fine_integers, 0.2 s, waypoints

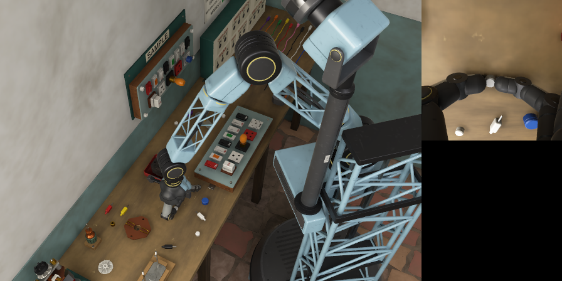R 152 602 805, 1 -1 -100, 74 -67 1, 10, tips 0 -20 157, 30 117 164, 0 14 159, -30 117 164. Camera -799 734 2347, 61 -17 -77, -26 -97 1
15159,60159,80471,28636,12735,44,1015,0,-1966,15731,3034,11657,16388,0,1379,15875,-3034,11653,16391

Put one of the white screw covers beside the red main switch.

15057,60220,80752,28712,12784,-17,0,0,-1375,15438,3034,10957,16888,0,619,15513,-3034,10953,16891
